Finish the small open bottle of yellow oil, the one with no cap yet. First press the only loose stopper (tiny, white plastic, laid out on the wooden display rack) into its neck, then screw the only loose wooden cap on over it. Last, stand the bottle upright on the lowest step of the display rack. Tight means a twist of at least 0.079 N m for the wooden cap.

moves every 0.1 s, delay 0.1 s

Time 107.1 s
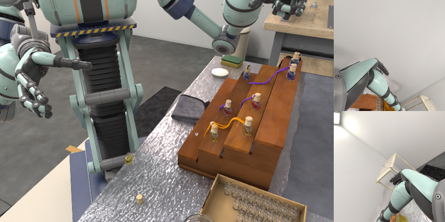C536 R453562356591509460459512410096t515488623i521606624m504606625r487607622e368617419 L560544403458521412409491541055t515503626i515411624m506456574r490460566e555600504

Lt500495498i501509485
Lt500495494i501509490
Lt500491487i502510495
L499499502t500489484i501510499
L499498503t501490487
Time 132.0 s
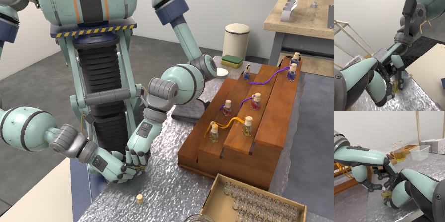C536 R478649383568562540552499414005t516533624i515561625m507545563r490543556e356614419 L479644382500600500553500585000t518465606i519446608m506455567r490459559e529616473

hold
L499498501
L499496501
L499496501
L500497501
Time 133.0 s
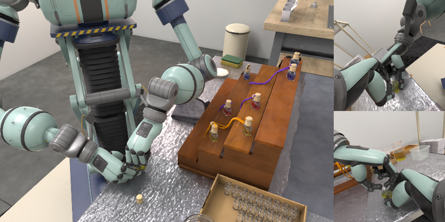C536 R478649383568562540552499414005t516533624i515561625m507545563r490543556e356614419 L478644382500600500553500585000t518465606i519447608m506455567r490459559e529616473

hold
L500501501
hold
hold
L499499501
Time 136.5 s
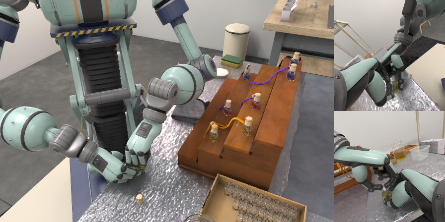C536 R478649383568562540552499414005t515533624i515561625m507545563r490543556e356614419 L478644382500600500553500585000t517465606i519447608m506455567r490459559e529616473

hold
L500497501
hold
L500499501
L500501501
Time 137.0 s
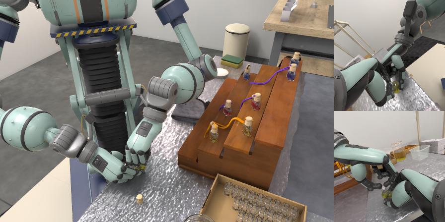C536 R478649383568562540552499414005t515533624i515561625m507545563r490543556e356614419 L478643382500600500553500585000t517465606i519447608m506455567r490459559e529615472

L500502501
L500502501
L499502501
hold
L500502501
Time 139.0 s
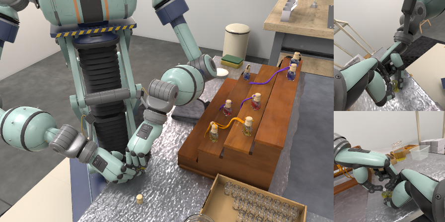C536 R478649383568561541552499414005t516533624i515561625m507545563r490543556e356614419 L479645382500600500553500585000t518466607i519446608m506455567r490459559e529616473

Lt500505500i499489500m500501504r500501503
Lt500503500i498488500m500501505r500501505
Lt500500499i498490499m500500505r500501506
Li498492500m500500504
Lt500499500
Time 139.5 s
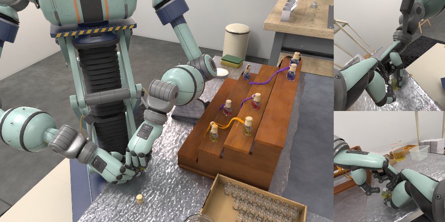C536 R478649382568561541552500414005t516533624i515561625m507545563r490543556e356613418 L479646382500600500553500585009t518470606i518436607m506456572r490460564e529616473

Lr500500501
Li499496501r500500501
Lm500500501
hold
L499497499
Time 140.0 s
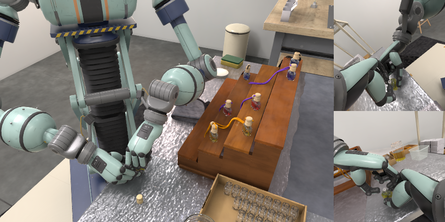C536 R478649382568561541552500414005t515533624i515561625m507545563r490543556e356613418 L479646382500600500553500585009t518470607i518435607m506457574r490460566e529616474

L499495499i499497502
L498493499
L498492500i499498502e494500492
L498494501i499499501
hold
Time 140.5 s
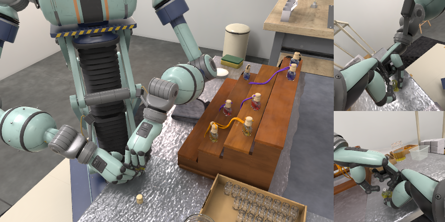C536 R478649382568561541552500414005t515533624i515561625m507545563r490543556e356614419 L478643382500600500553500585009t518470607i517434609m506457574r490460566e528616473

Li500501500
hold
Li500502499
Lt500497500i501504499
Lt500496500i501506499
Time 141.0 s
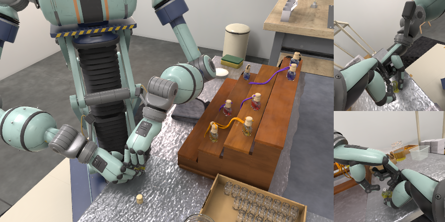C536 R478649382568562540552499414005t515533624i515561625m507545563r490543556e356614419 L478643382500600500553500585009t518470607i517435609m506457574r490460566e528616473

hold
Li501505500
Lt500498500i501505500
Li501505500
Lt500498500i500505500
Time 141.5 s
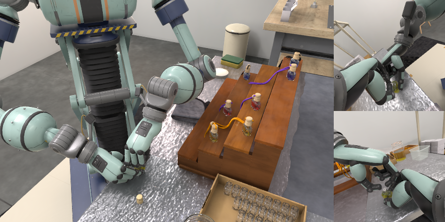C536 R478649382568562540552499414005t515533624i515561625m507545563r490543556e356614419 L478643382500600500553500585001t518465607i519443608m506457574r490460566e528616473

Lt500497500i500505500
Lt500497500
Lt500497500
Lt500496500
Lt500495499
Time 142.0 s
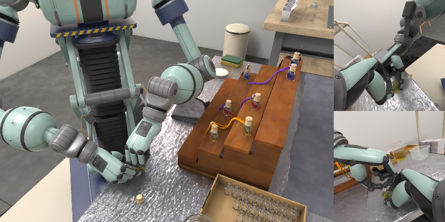C536 R478649383568562540552499414005t515533624i515561625m507545563r490543556e356614419 L478643382500600500553500585000t518462607i519449608m507457574r490460566e528616473

Lt500499499i500502499
Lt500498498i501503498m500500498r500500498
L500501501m500500497r500500497
L500503501m500500497
L499504501m500500497r500500497
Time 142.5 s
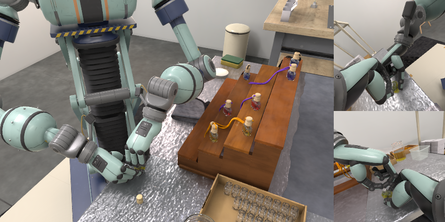C536 R478649383568562540552499414005t515533624i515561625m507545563r490543556e356614419 L478644382500600500553500585000t517460606i520449608m507456572r490460564e528616473

L499504501m500500497r500499498
L500504502r500499498
L500504502m500500498
L500506502t501494497i501506497
L500508502t501490494i501510494m500500498r500499498
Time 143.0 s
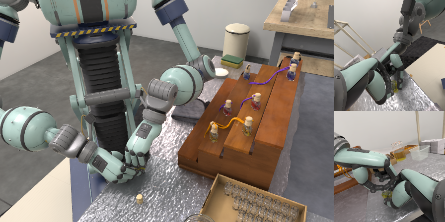C536 R478649383568562540552499414005t515533624i515561625m507545563r490543556e356614419 L478645382500600499553501585000t517460606i520449607m507456569r490459561e528617473

L500509502t502488494m500500497r500499497
L500510502i501510495
L501511502t502489495m500500497r500499497
L501512503m500499498
L501512503501499499500m500499498
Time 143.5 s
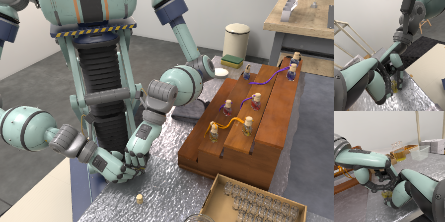C536 R478649383568562540552499414005t515533624i515561626m507545563r490543556e356614419 L478646382499600499553501585000t517460605i520450606m507456565r490458558e528617473

hold
L501510502r500500499
L501506502
L501502503
L501497502
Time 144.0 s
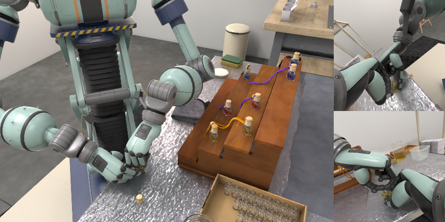C536 R478649383568562540552499414005t515533624i515561626m507545563r490543556e356614419 L478646382500600499553501585000t517460605i520450606m507455563r490457556e527617473

L501491502i502510494
L500485502
L500480501m500500499
L500478501
L500481501
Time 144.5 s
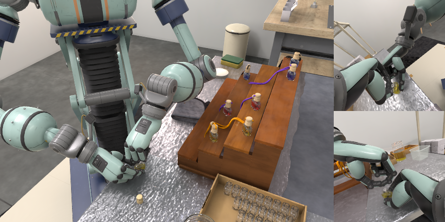C536 R478649383568562540552499414005t515533624i515561625m507545563r490543556e356614419 L478639382500600500552500585000t517460606i520450607m507455563r490457556e529615471

L499487501
L499492501
Lt502490495i501508495m500499499r500499499
Lt502496498i501503498m500499498r500499498
Lt501499499i500500499m500499499r500499499
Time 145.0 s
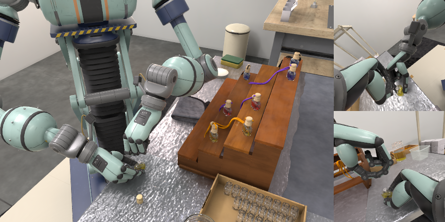C536 R478649383568562540552499414005t515533624i515561625m507545563r490543556e356614419 L478634382500600500552500585000t517460606i520450607m507455562r490457555e529614469

Lm500501503r500501502
Lt500501500i500499501
Lt500508508i498488512m499504513r500501503
Lt500526518i498466520m498493540r500501504
Lt499544517i502453515m499466557r500501505
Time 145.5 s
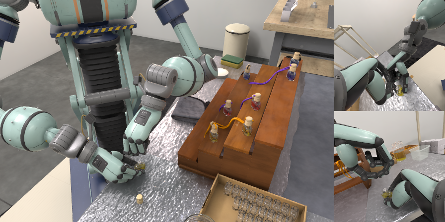C536 R478649383568562540552499414005t515533624i515561625m507545563r490543556e356614419 L478634382500600500552500585000t517464610i519443615m506458570r490457557e529614469

Lt498540510i505458504m500443549r500501505
Lt500526501m501450524r500501506
Lt499512498i503486497r500501505
Lt499506498i504485495m501484499
Lt499503499i504484495
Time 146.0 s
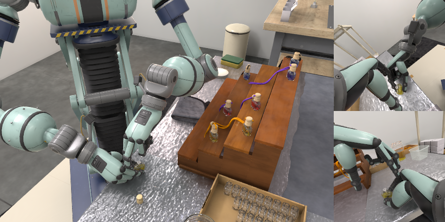C536 R478649382568561541551500414005t516533624i515561625m507545563r490543556e356614419 L478634382500600500552500585091t516510624i522404627m506402626r490459565e529614470

L498498499t499496501i503491498m500502500
L499492495500503500500t500491501i501498498m500510500
L500486490500506500500t500488501i501502498m500512500
L503482481499510500500t500488500i500505499m500510500
L506482474499514501500t500489500i500507499m500510500
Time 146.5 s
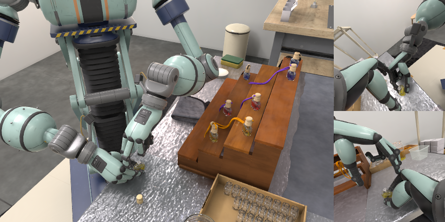C536 R478649382568561541552500414005t515533624i515561625m507545563r490543556e356614419 L479631380501600500556499583083t515503624i523406626m506405625r490459566e530612467

L508488471500516501500t500489500i500510500m500511500
L508496470500517500500t500489500i500511500m500511500
L507505473500515500500t500489500i500511500m500511500
L506511477500512500500t500489500i500511500m500511500
L505518481499508500500t500490500i500511500m500505500
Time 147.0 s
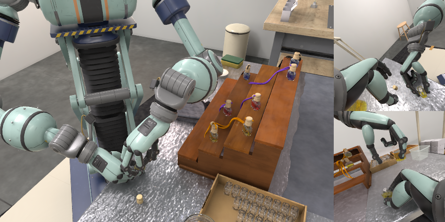C536 R478649383568562540552499414005t515533624i515561625m507545563r490543556e356614419 L483629363500600500578500562048t515485624i523421625m506423625r490459566e528601450

L504521484499506500500t500492500i500505500m500505500
L503518489500504500500t500498500i500505500m500504500
L502512493500503500500i500501500m500501500
L501505497t500496499i500504499m500503499r500500499
Lt500499500i500501500m500501500r500501500
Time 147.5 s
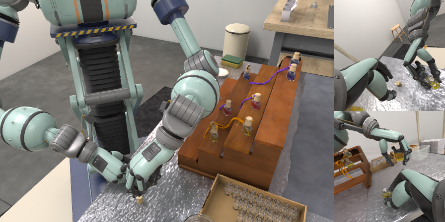C536 R478649383568562540552499414005t515533624i515561625m507545563r490543556e356614419 L485638356500600500584500555033t515478624i523430625m506429625r490459566e525600446

Lt500496499i500502499m500503499
Lt501490498i500505499m500505498r500500498
L499500502t500500501i501500500m500499500r500499500
L497502502t500502501i500498501m500498501
L493505502r500500501
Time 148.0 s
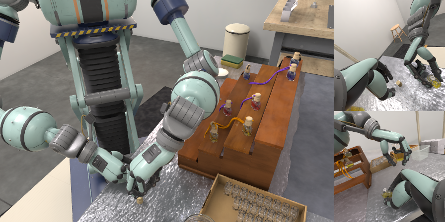C536 R478649383568562540552499414005t515533624i515561625m507545563r490543556e356614419 L485638356500600500584500555021t516470623i524434624m506434624r490460565e525600446

L489510503
L488513504t500501500
L491515503
L496515502
L499512501
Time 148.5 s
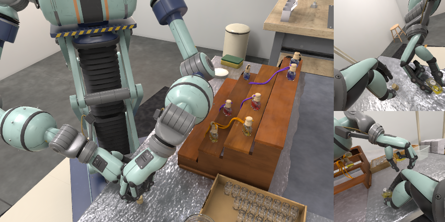C536 R478649383568562540552499414005t515533624i515561625m507545563r490543556e356614419 L480644357500600500584500555029t515475624i523431625m506431625r490460566e522602447

L499508501
L499503502
hold
hold
hold
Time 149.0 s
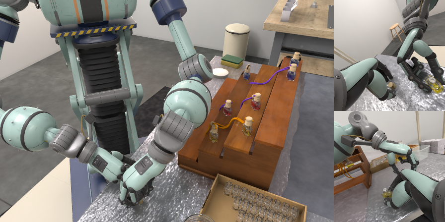C536 R478649383568562540552499414005t515533624i515561625m507545563r490543556e356614419 L479648357500600500584500555029t515475624i523431625m506431625r490460566e521604448

L500499503t500496500i500504500m500503500
L499499504t500495500i500505500m500505500
Lt500495500i500505500m500505500
Lt500495500i500505500m500505500
Lt500496500i500505500m500505500
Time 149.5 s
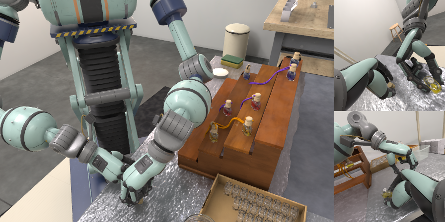C536 R478649383568562540552499414005t515533624i515561625m507545563r490543556e356614419 L479648358500600500584500555020t515471625i523436626m506435625r490460566e521604448

Lt500496500i500505500m500505500
Lt500495500i500506500m500505500
L500498502t500495500i500506500m500505500
L500494502t499500500i500506500m500501500
L500489502i500506499m500500499
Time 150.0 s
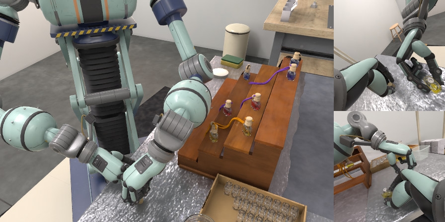C536 R478649383568562540552499414005t515533624i515561625m507545563r490543556e356614419 L479648358500600500584500555009t516466625i524443626m506441626r490460566e521604448

L500481501t500494498i500502499m500503498
L500475503500498500500t501488497i499502499m500506498r500500499
L499473506500494500500t502486496r500500497
L499473510500489500500t501489497i499503499m500507498
L499474514500485500500m500508497r500500497
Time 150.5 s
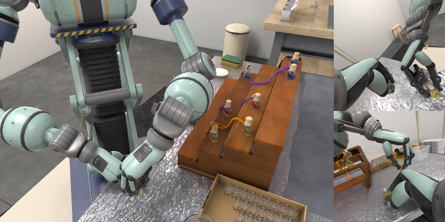C536 R478649383568562540552499414005t515533624i515561625m507545563r490543556e356614419 L479636359500600500580500560006t516464624i523445626m506440626r490460564e525603449

L499476516500483500500t500489497i499505498m499509496r500500497
L498483515500481500500t500487496i499505498m499509496
L498491514500481500500m499509496r500500497
L499496514500481500500r500499497
L499499513500481500500
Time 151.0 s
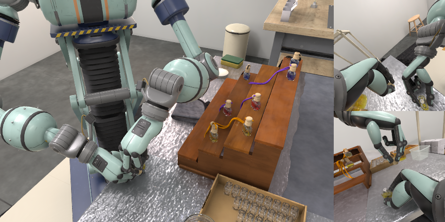C536 R478649383568562540552499414005t516533624i515561625m507545563r490543556e356614419 L479627366500600499556501583005t516464625i523446625m506441626r490459560e527607456

L499500512500482500500r500499498
L498500513501482500500
L498500513501481500500m500509496r500499498
L498500512500481500500t500488496i499503499
L499500513500481499500t500489497m500508497r500499499
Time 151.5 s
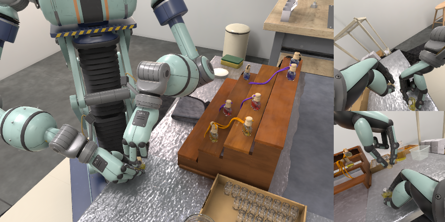C536 R478649383568562540552499414005t515533624i515561625m507545563r490543556e356614419 L478628373500600500523500597005t516464625i523446625m506441626r490458556e523613462

L499500513500482499500t500491497i500502499
L498503513500485500500
L498507513500488500500t500490497
L499511513500493499500
L499514513
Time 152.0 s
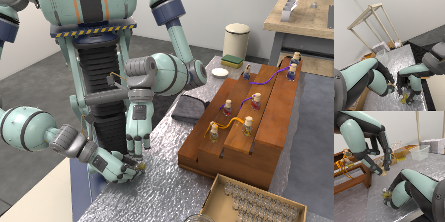C536 R478649383568562540552499414005t515533624i515561625m507545563r490543556e356614419 L478629378500600500496500600006t516464625i524446625m506441626r490457556e519617465

L500513510t499489496i499503499m500508496
L500509507500500500500
L499504504
L499501502t500488496
hold
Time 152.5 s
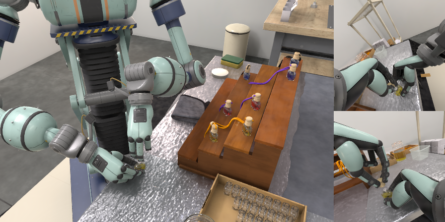C536 R478649383568562540552499414005t515533624i515561625m507545563r490543556e356614419 L478635383500600500494500600006t516464624i524446625m506441626r490457556e519620471

hold
L498501502m499509496
L496504503
L496505503
L498505502
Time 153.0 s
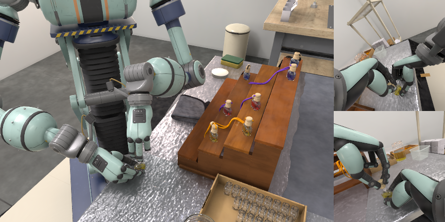C536 R478649383568562540552499414005t515533624i515561625m507545563r490543556e356614419 L477636383500600500494500600005t516464624i524446625m506441626r490457556e518620471

L500504501t500487496i499504499
L500504501
L500503501
L500503501m500510496
L500504501
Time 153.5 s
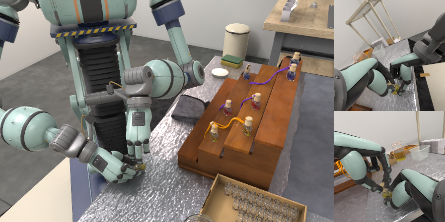C536 R478649383568562540552499414005t515533624i515561625m507545563r490543556e356614419 L476638383500600500494500600005t516464624i524447625m506441626r490457556e518621472

L500505501
L500505501t499487496m500508497
L500506501
hold
hold
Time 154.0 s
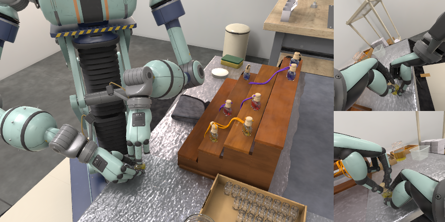C536 R478649383568562540552499414005t515533624i515561626m507545563r490543556e356614419 L476639383500600499494501600005t516465625i524447625m506442625r490457556e518621473

hold
L501502502
Rt500515495 L501500502
L501500501
hold
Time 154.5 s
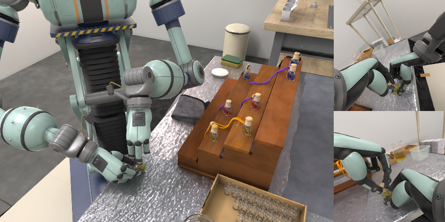C536 R478649383568562540552499414005t515533624i515561625m507545563r490543556e356614419 L477638383500600499494501600005t516465625i524447625m506442626r490457556e518621472

L501502501
hold
L501503500
L501504500
L500505501
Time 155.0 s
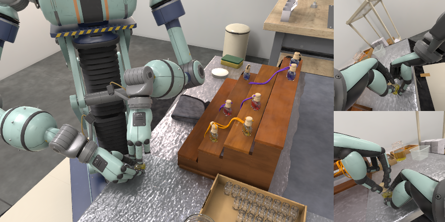C536 R478649383568562540552499414005t515533624i515561626m507545563r490543556e356614419 L477638383500600499494501600005t516465625i524447625m506441626r490457556e518621472

L500506502
hold
Lt499486495i499502499
hold
hold
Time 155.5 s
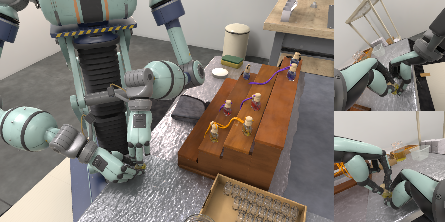C536 R478649383568562541552499414005t515533624i515561626m507545563r490543556e356614419 L477640383500600500494500600005t516464624i523447625m506441626r490457556e518621473

L500501501
L500501500
hold
L500502500
L500503501
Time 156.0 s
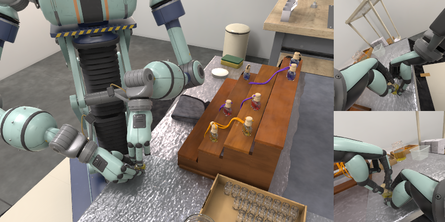C536 R478649383568562540552499414005t515533624i515561626m507545563r490543556e356614419 L477640383500600500494501600005t516464624i523446625m506441626r490457556e518621473

L500503501m499509496
L500504501
hold
L500503501
hold
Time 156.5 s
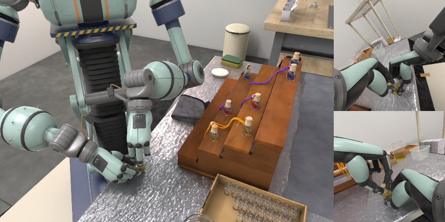C536 R478649383568562540552499414005t515533624i515561626m507545563r490543556e356614419 L477640383500600499494501600005t516464624i523447625m505441626r490457556e518621473

L500503501500501500500
L500503501500509500500
L501503501501519500500
L501503501501531500500
L501503502501540500500
